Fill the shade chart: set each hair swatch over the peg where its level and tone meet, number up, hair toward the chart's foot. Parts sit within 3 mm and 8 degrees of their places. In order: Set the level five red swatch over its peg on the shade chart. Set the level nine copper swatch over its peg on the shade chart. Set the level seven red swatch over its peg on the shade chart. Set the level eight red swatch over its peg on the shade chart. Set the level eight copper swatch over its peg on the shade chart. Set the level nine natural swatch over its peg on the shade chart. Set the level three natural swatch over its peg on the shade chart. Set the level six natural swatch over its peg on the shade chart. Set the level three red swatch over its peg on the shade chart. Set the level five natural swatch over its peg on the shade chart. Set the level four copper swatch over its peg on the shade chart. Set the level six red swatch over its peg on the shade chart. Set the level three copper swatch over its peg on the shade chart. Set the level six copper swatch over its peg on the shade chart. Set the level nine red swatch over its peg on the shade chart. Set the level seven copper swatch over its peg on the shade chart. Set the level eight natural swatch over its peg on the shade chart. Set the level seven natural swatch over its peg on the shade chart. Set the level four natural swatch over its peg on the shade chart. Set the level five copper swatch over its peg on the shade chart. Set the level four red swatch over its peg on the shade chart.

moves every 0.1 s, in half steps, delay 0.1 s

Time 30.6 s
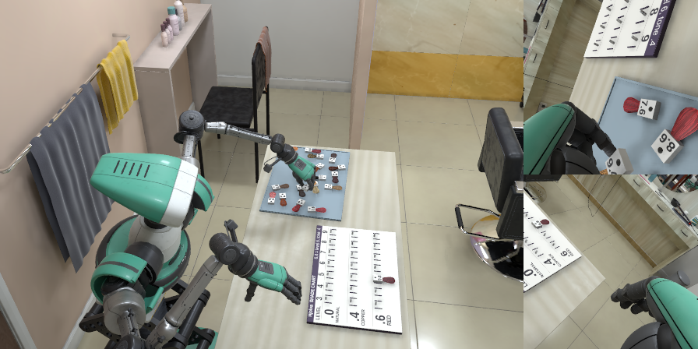C538 R503759457502600501599498510096t515488623i521606624m504606625r487607622l472604602e425767417 L540825644521594526424499565012t515472624i515435625m506456566r490458559l478459553e432764659

L546498440499536498500t501489497i502511497m500500498r500499498
L546500440499536498500t501487497i502512497
L546500440500536500500m500500499l500500499
L548500439500536500500
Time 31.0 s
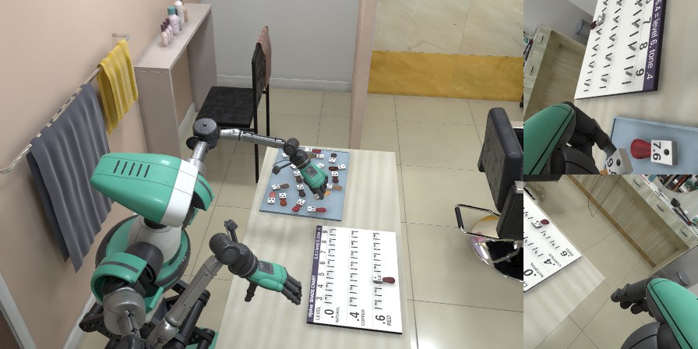C538 R503759457502600501599498510096t515488623i521606624m504606625r487607622l472604602e425767417 L551825631528594519444500583011t515471624i516435625m506455563r490457557l478459552e445774660

L546498440500536497500t501488497
L548498442500536497500
L548498442500534500500
L549500440500534500500
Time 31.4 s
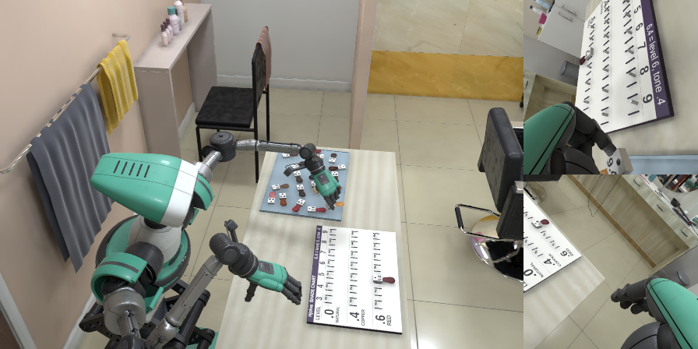C538 R503759457502600501599498510096t515488623i521606624m504606625r487607622l472604602e425767417 L561825617533594511468500595011t515471624i515435625m506455563r490457556l478459551e461787657

L549500440502534499500
L546506443502534499500
L543510446500532500500
L538516452500528500500
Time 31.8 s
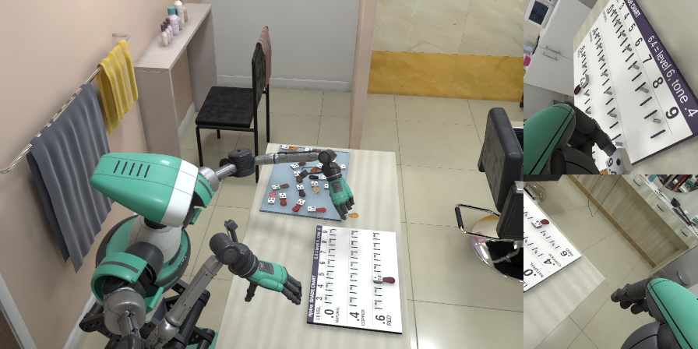C538 R503759457502600501599498510096t515488623i521606624m504606625r487607622l472604602e425767417 L572825604534594502494500600011t515471624i515435625m506455563r490457556l478459551e478797645

L532518460502524499500t501490498i501511497r499499499
L522514471500518497500t501495499i501507498
L516510479499512498500t501496499i501506499m500500501r500500501l501500501
L508506488500506500500i501505499m500500502r500501502l501500502
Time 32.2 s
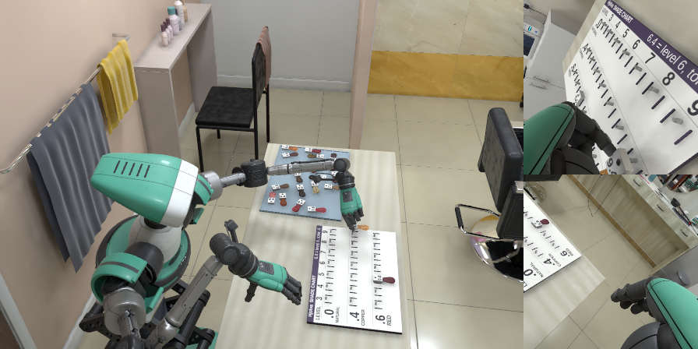C538 R503759457501600501599498510096t515488623i521606624m504606625r487607622l472604602e425767417 L578829594534594496513500599011t515471624i515435625m506455563r490457556l478459551e489800633

L503502495
hold
hold
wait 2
L498502501499498493500
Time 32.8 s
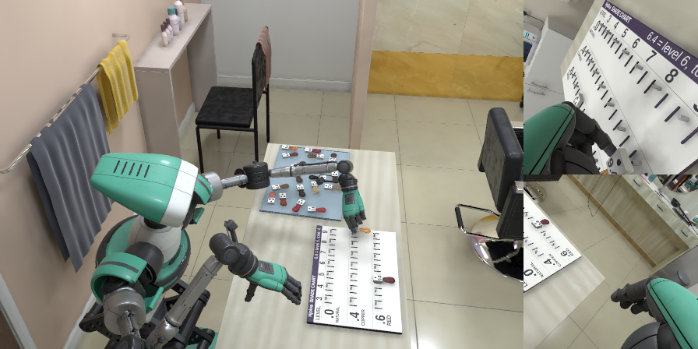C538 R503759457501600501599498510096t515488623i521606624m504606625r487607622l472604602e425767417 L580830593534594495515500599012t515472624i516435626m506455565r490458558l479459553e491800630

L497506500497496487500
L497508500498496491500
L498508501
L500510500
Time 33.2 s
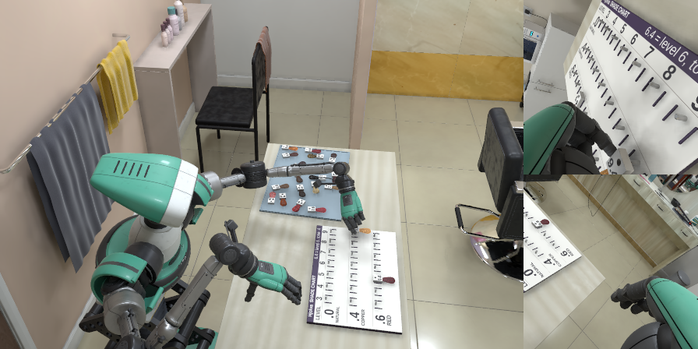C538 R503759457501600501599498510096t515488623i521606624m504606625r487607622l472604602e425767417 L580831592539592494513500599012t515472624i516435626m506455565r490458558l479459553e488801634

L500512500
L500516500
L500518500499500498500
L499512498
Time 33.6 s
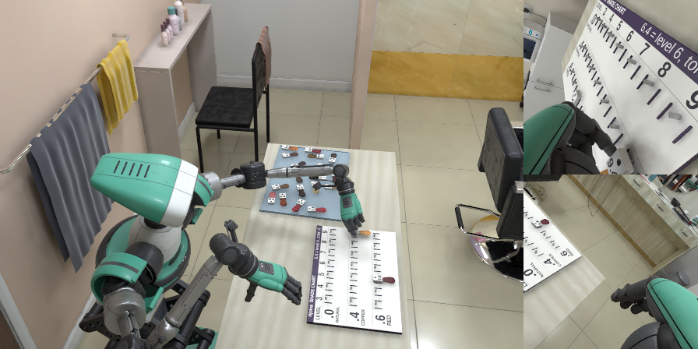C538 R503759457501600501599498510096t515488623i521606624m504606625r487607622l472604602e425767417 L580834593539592495513500599012t515472624i516435626m506455565r490458558l479459553e487802634

L499506498
L500504503
L500502506t500493498m500501501r500501501l500501501
Lt501492498i501507498r500501500
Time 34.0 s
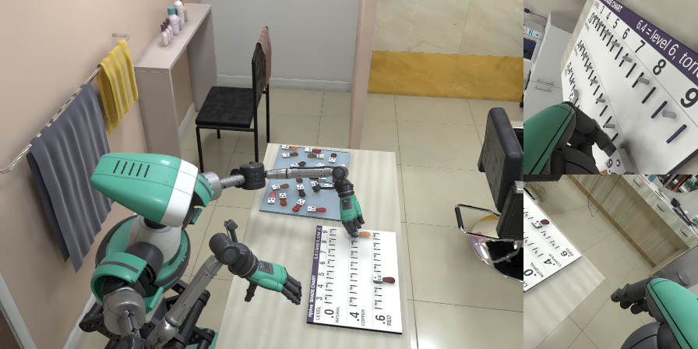C538 R503759457502600501599498510096t515488623i521606624m504606625r487607622l472604602e425767417 L580836593540591494513501599012t515472624i515435625m506455565r490458558l479459553e487803634

Lt500495499i500506499
hold
hold
Li501507498
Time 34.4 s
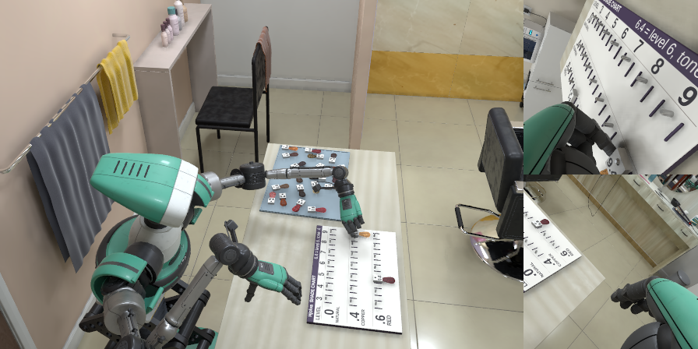C538 R503759457501600501599498510096t515488623i521606624m504606625r487607622l472604602e425767417 L580836593540591494513501599011t515471624i515434626m506456566r490458558l478460553e487803634

hold
L500498503
hold
Lt501495499
Lt501494499i501509498r500499500l501499499
Lt501493498i502510497m500499499r500499499
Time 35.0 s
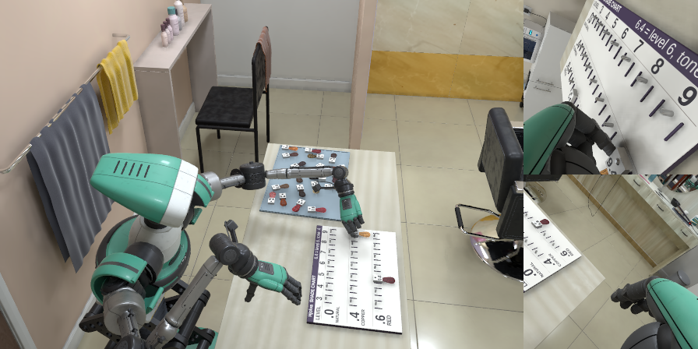C538 R503759456501600501599498510096t515488623i521606624m504606625r487607622l472604602e425767417 L580836593540592494513501599011t515471624i515434626m506456566r490458558l478460553e487803634

Lt500494499i501508498l500499499
L500500500t500498500i500503500m500500499l500501500
Lt500501500i500499500m500501501r500501501l500501501
L499500498t500502500i500499500r500501501l500501501
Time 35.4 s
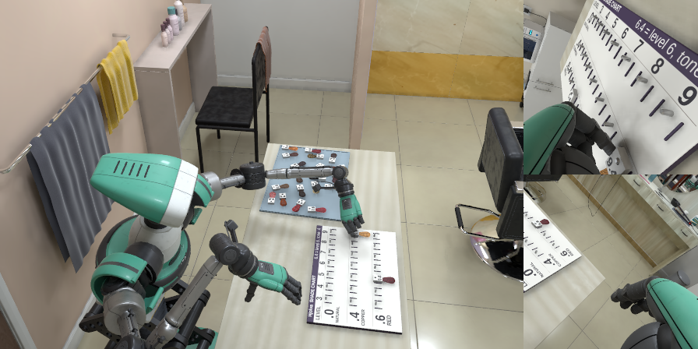C538 R503759457501600501599498510096t515488623i521606624m504606625r487607622l472604602e425767417 L580836593540591494513501599012t515471624i515433626m507455565r490458558l478459552e487803634

Lt500503500i500498500
Lt500503500i500498500
Lt500506500i500495500m500500501r500500501l500500501
Lt500510500i500491500m500501503r500501504l500500502
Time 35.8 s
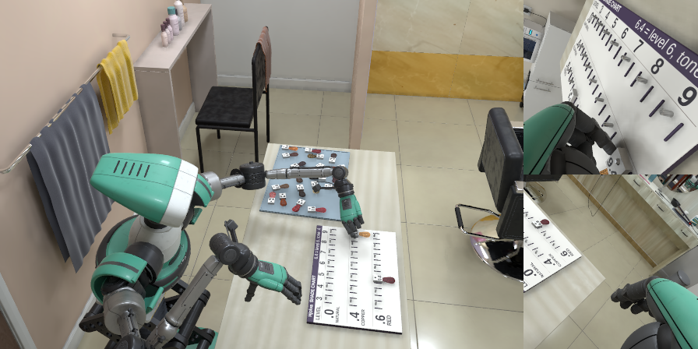C538 R503759457501600501599498510096t515488623i521606624m504606625r487607622l472604602e425767417 L580836593540591494513501599015t515473624i515431626m507456566r490459559l478460553e487803634

L500496500m500500506r500501504
L500480500m500500506r500501505
L498466501m500499505r500500504l501500502
L486464512r500500502
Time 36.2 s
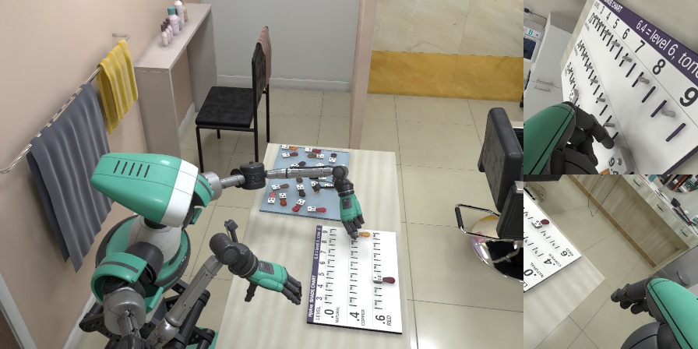C538 R503759457501600501599498510096t515488623i521606624m504606625r487607622l472604602e425767417 L580834593540591494513501599028t515483624i515423626m507457571r490460563l478460555e487803634

L474470525500498497500r500500502
L457472539l500500502e454482551
L445474549499498496500
L437480556499496496500
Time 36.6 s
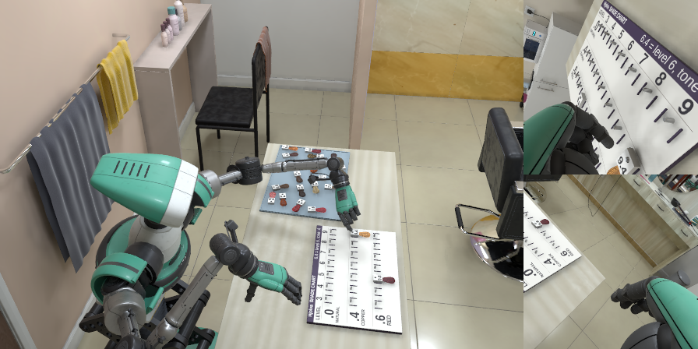C538 R503760457501600501599499510096t515488623i521606624m504606625r487607622l472604602e425767417 L574827598541591495512500599029t515483624i515422626m507456574r490460566l479460557e482800641

L432490559499496496500
L431496564499496496500l500501501
L431500564499496496500
L432506559499496496500
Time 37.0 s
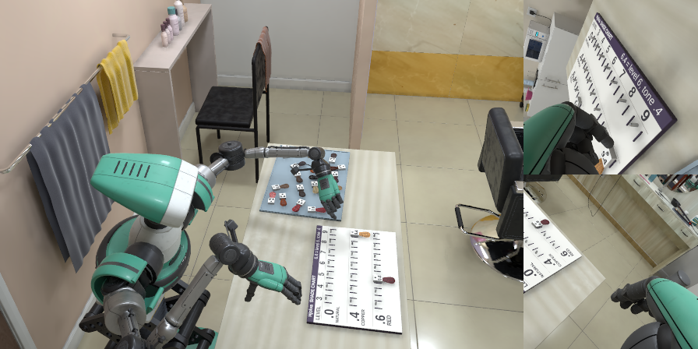C538 R503759457501600501599498510096t515488623i521606624m504606625r487607622l472604602e425767417 L561825611545589496509500600029t515483624i515422626m507456574r490460566l478460559e464790655

L437514556499498496500
L447522549499498496500l501500500
L458524540
L469520529500498500500
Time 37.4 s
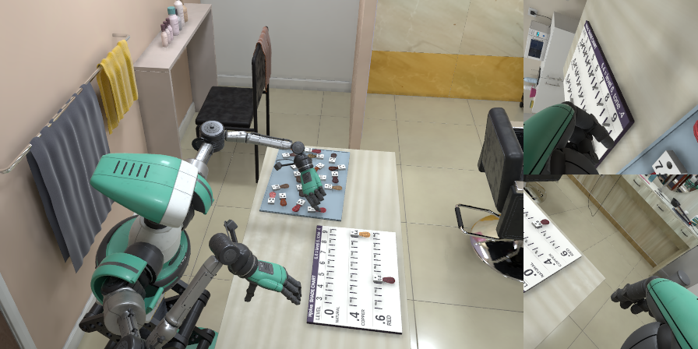C538 R503759457501600501599498510096t515488623i521606624m504606625r487607622l472604602e425767417 L548827623549587497507500600029t515483624i515422626m507456574r490460566l478461559e448773660

L478516521500498500500
L486510512
hold
L498500501
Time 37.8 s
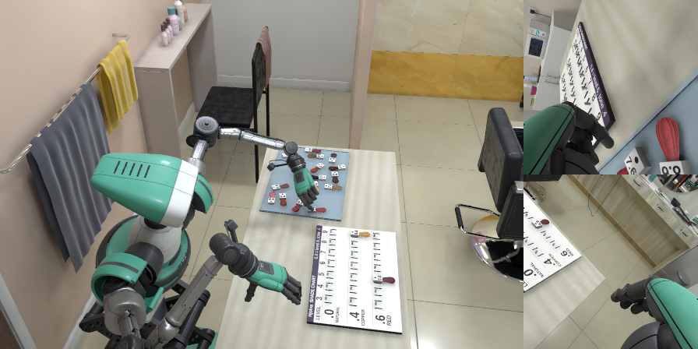C538 R503759457501600501599498510096t515488623i521606624m504606625r487607622l472604602e425767417 L543831628550587497506500600029t515483624i515422626m507456574r490460566l479461559e443770660

hold
hold
L500514500500498500500t500497500i500504500
L502528499t500495500i500506500
L502526499500498500500i500506500
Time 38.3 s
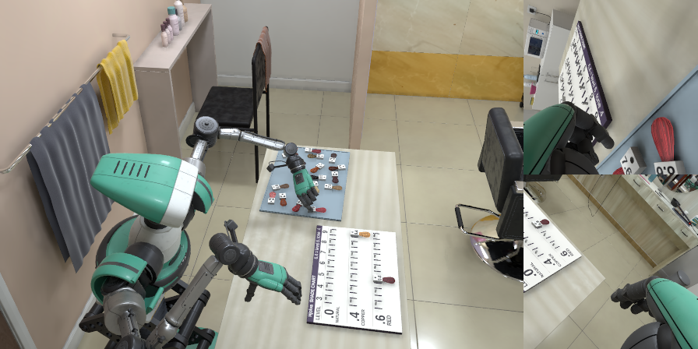C538 R503759457502600501599498510096t515488623i521606624m504606625r487607622l472604602e425767417 L543833628550587498505500600027t515482624i515424626m507456574r490460566l479461559e443770660

L502518499t500496500i500507500
L499512498t500496500i500507500
L499508498t500496500i500507500
L500504500t500496500i500507500
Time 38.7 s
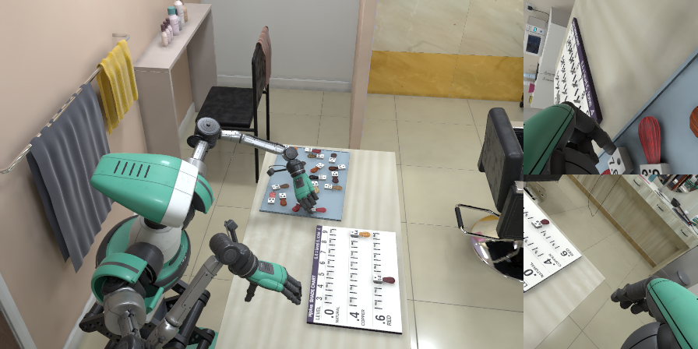C538 R503759457501600501599498510096t515488623i521606624m504606625r487607622l472604602e425767417 L543837628550587498504500600018t515477624i515432626m507456574r490460566l479461559e444771660

Lt500496500i501507500
Lt500495500i501508499
Lt500499500i501505499
Lt500494498i501509497m500500499r500500499
